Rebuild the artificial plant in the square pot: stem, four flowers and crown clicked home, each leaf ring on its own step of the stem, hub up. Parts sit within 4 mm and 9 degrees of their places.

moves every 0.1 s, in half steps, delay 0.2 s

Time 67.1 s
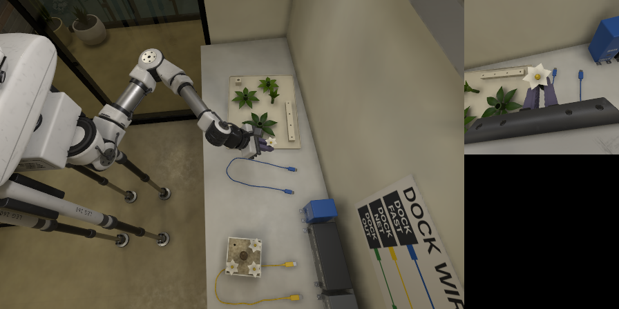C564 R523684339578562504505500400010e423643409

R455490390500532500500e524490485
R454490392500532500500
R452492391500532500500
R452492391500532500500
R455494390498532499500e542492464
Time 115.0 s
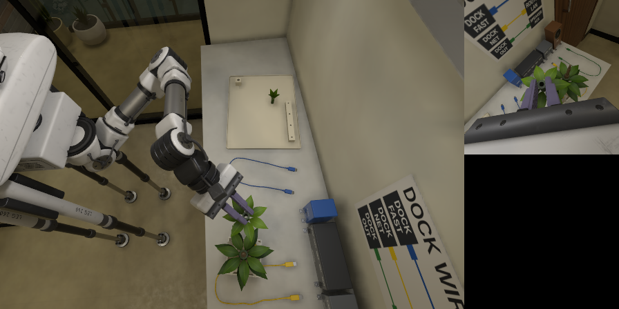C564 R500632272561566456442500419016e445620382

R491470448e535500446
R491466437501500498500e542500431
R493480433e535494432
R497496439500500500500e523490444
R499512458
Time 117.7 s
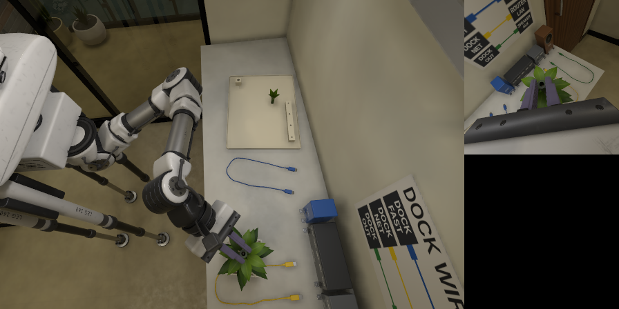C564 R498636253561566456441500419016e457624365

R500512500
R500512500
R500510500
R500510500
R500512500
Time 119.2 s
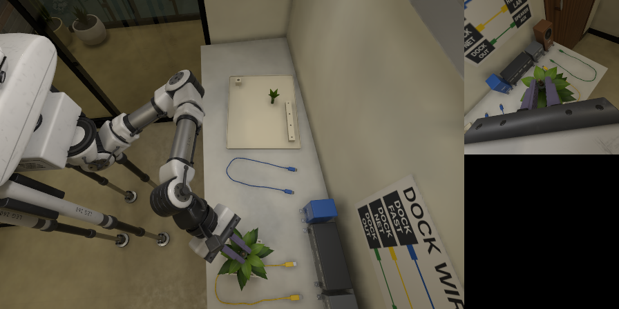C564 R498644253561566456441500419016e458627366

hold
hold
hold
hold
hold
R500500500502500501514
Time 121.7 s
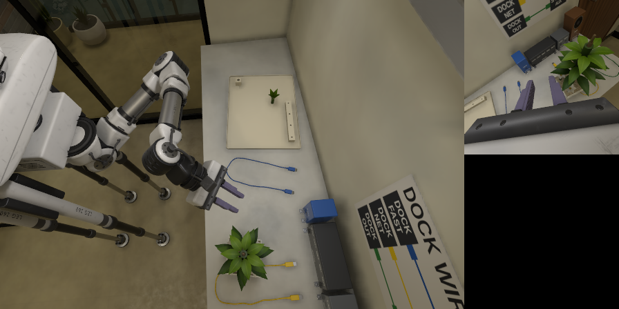C564 R496647289571565473465500406030e440632393

R524548598500480500500
R524548598501478498500
R524548598501478498500
R524548598500478500500
R524548598500480500500
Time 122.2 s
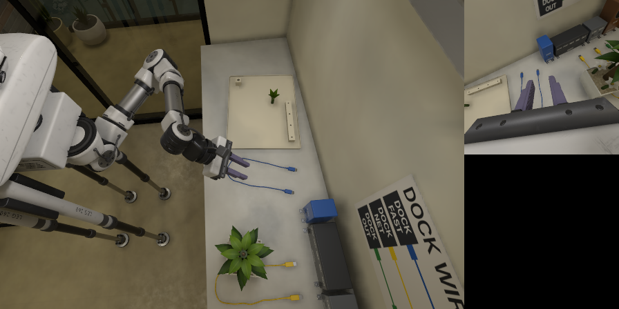C564 R502660316576564488484500401030e425642407

R525548597501480498500
R526548597503478499500
R525550597502478501500
R525550597500480500500
R525550597501480498500
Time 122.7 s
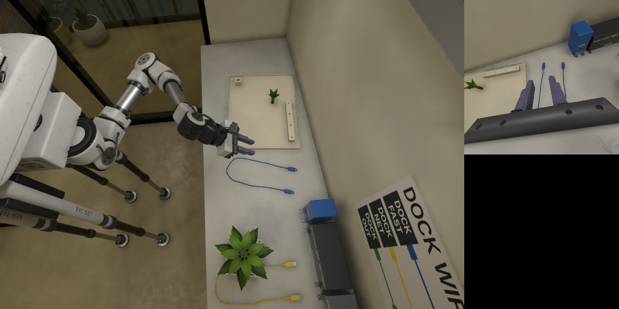C564 R509673342577564503504500400030e412653415

R523550596501480498500
R523548596501480498500
R525548597501480498500
R525550597501480498500e479522504
R523550596501480498500
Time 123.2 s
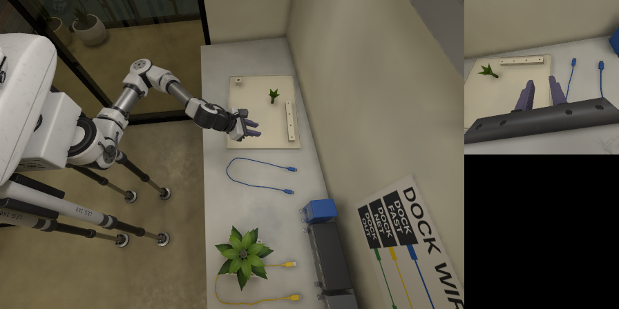C564 R516686369576563517522500403030e403663418

R523548596501482498500
R523548596500482500500
R523548596500482500500
R523546596501484498500
R522544593501486498500e499516497
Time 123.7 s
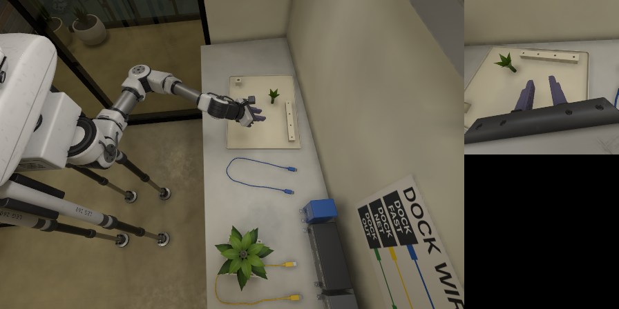C564 R522700395572562530539500408030e399670418

R517538580500490500500
R513530565502492501500
R509520543
R506512527501498498500
R502506514
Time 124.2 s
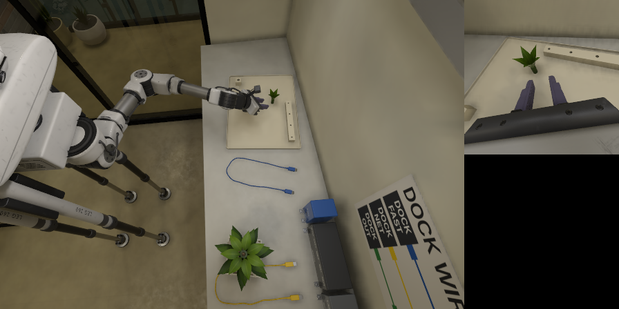C564 R527710416568562538548500413030e399673417

R501504507
hold
hold
hold
R512506508
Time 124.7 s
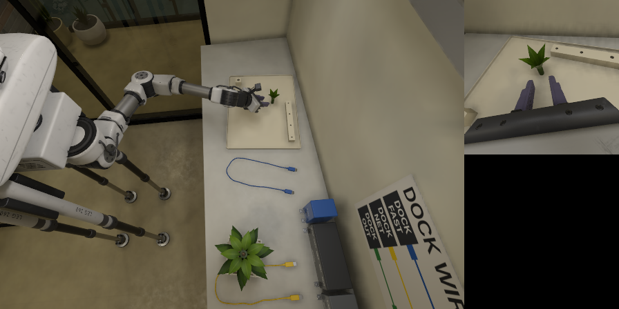C564 R528711419569561539549500413030e399674417

R523514512
R530520516
R530520516
R529520518
R528520517
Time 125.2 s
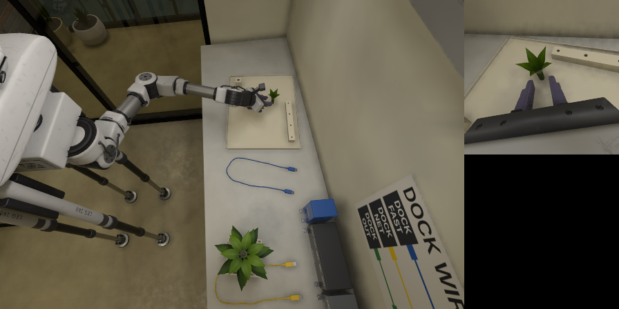C564 R534715422569562538549500413030e404675415

R521516512
R515510507
hold
R502500501
hold
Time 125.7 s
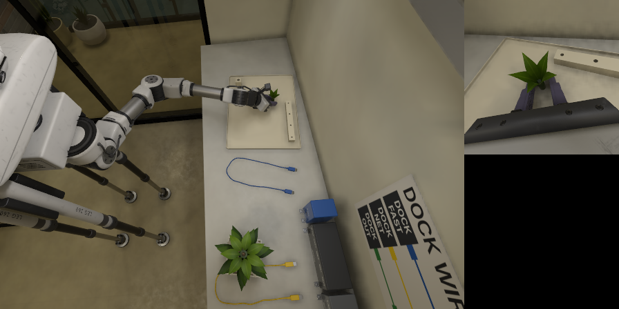C564 R539719425569562538549500413030e408677413

hold
R500500500500500500470
hold
hold
hold
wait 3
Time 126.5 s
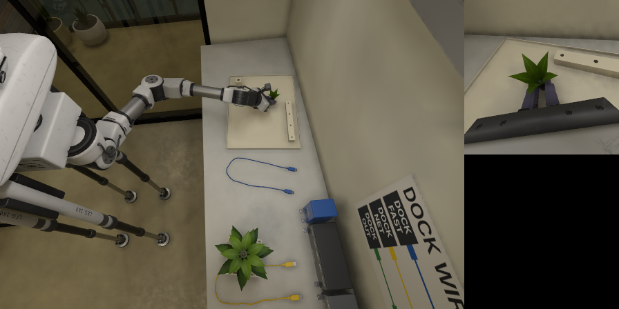C564 R539718425569561538549500413013e408677413

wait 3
R499478497500504500500
R498456490500506500500e496468509
R493440466500514500500e490456513
R489436440500520500500
R485438421500522500500
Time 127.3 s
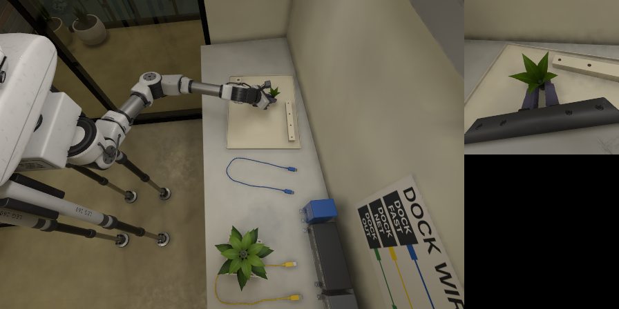C564 R538711422571561535544500410013e407671415

R482440409499522502500
R481444401499524502500
R479446401498524499500
R480448399498522499500e494470504
R478450398500522500500e504466502
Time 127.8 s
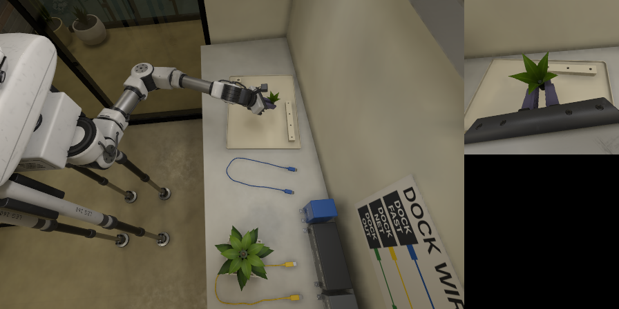C564 R533695397577561519524500403013e403664417

R479450396500522500500e506466501
R479454396499522502500
R479450396500522500500
R476454397500522500500
R478454398498522499500
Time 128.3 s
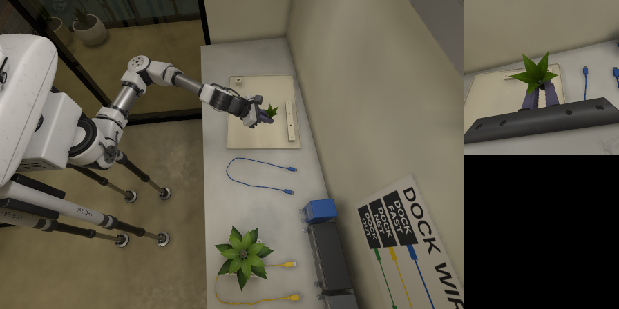C564 R527681369579562504504501400013e405655417

R479454396497522501500
R477456395500522500500e529468489
R477454395500522500500e533460484
R476454397500522500500
R476456397500522500500
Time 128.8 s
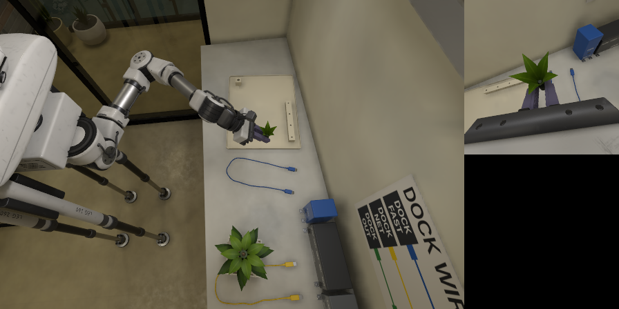C564 R520669341578561487484500401013e413647414

R476454397500522500500
R476454397500522500500
R474454396497522501500
R474454396497520501500
R476454397500520500500
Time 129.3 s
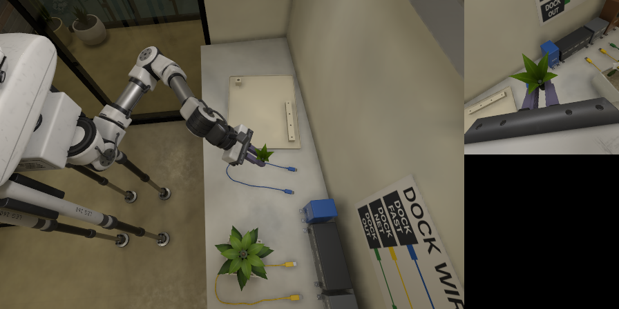C564 R514657313573562472464500407013e425639406

R476454397501520498500
R476454397500520500500
R475454399500518500500e544460445
R474454401498516499500e540458441
R476456408498512499500
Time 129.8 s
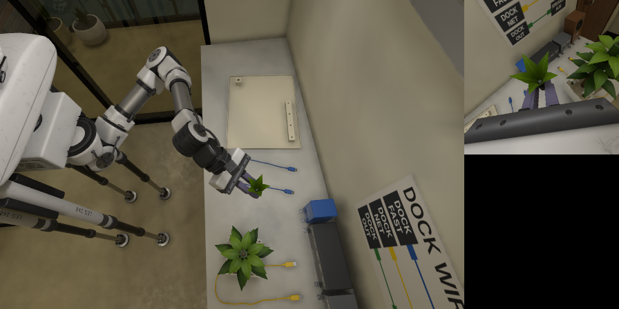C564 R507645286567562459448500415013e439629393

R481464426500510500500
R486472443500506500500e532494457
R491482465e529512469
R497492481e522516481
R498496490
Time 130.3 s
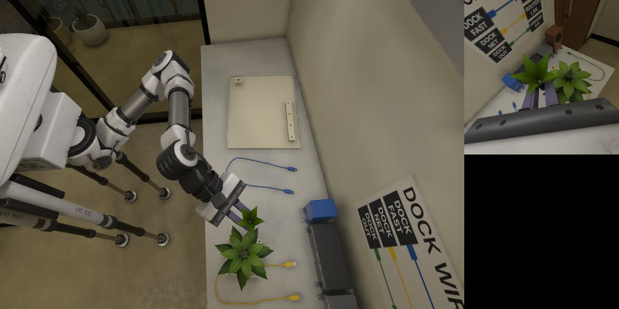C564 R502636267564562454442500419013e448624380

hold
hold
hold
hold
R496488485
R491478465
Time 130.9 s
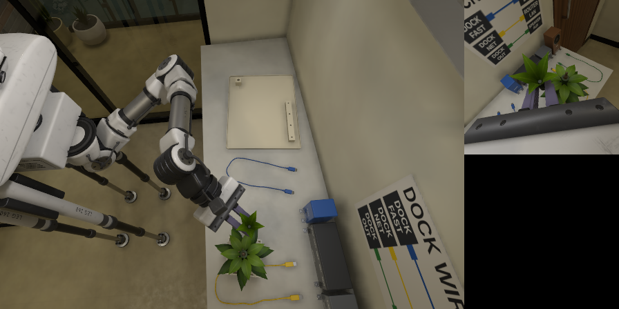C564 R502635266564562454442500419013e449624379

R485470450e520482454
R484474447e532500444
R487490455e528508453
R491510467
R497514483
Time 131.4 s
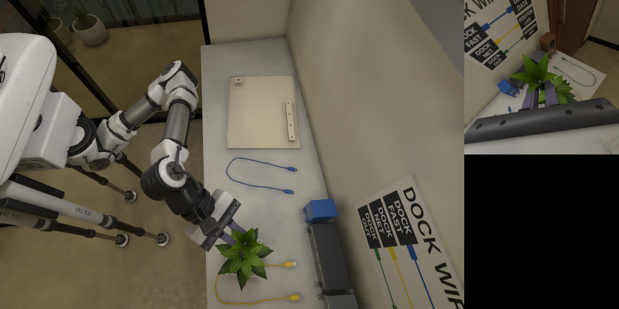C564 R499630255564562454442500419013e455622367

R498512495
R498508499500502500500
R500504500
hold
hold
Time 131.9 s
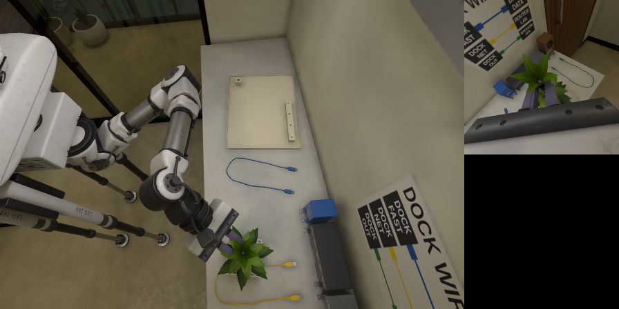C564 R498633252564562454441500419013e456623366

hold
R500502500
R500508500
R498512499
R500512500
R500510500
R500512500
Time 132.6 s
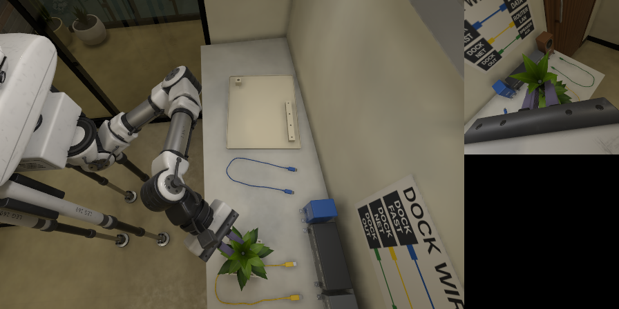C564 R498635252564561454441500419013e456624366

R499512502
R499512502
R500512500
R500512500
R500512500
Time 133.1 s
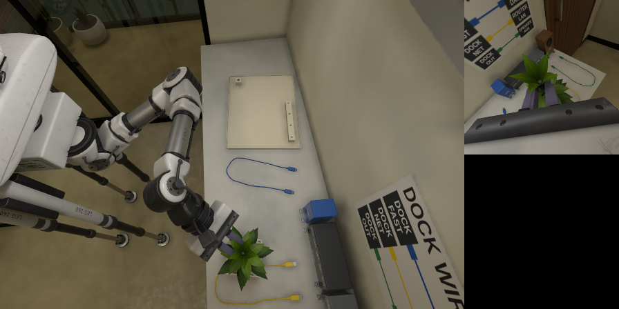C564 R498638252564561454441500419013e457625367

R500516500
R500520500
R500526500
R503502499502500501500
R502502501503500503500
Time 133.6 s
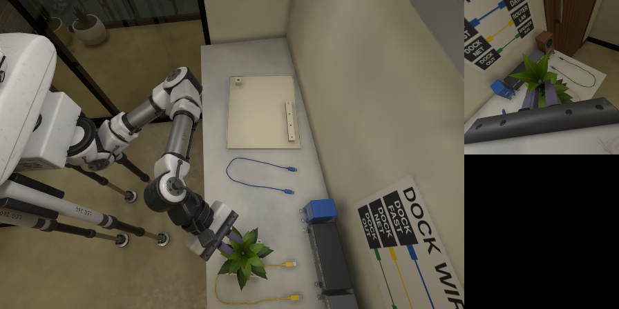C564 R498638252565559453441500419013e457626368

R500502500
hold
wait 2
R500498500501500503500
R500496500
R500494500
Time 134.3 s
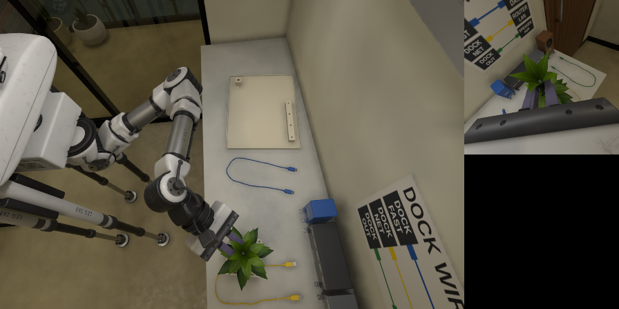C564 R498638252564561453441500419013e457626367

hold
hold
R497498501500498500527
R497502501
hold
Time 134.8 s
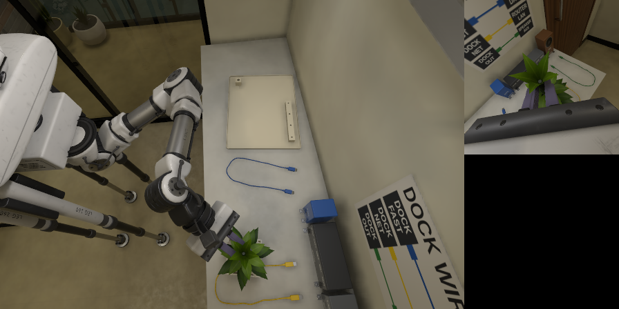C564 R498638252564562454441500419013e457625367

hold
hold
hold
R500500500
hold
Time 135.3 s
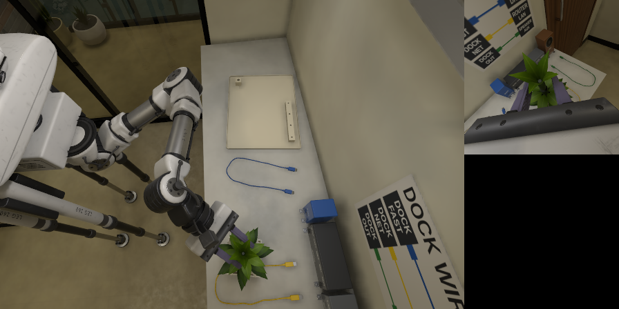C564 R498638252564562454442500419040e457625367

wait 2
R487488510
R471476520
R455472532503500503500
R442476542504502506500
R431486552506500507500
R419494558507500508500
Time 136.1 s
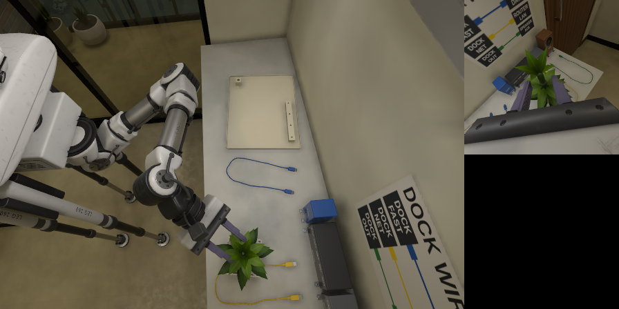C564 R491633258563563454442500419040e453623372

R419498558507500510500
R428502553505500509500
R444502541
R462502527
R481502513
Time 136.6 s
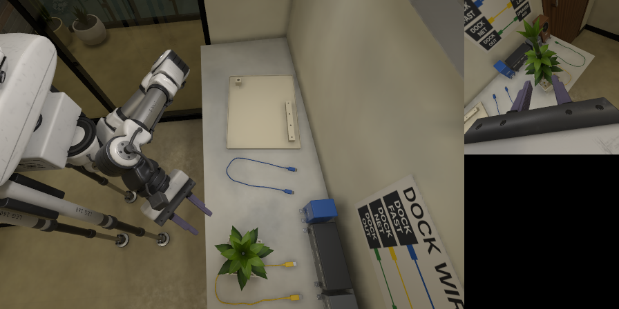C564 R471632272559569457441500419040e445622383

hold
hold
hold
hold
hold
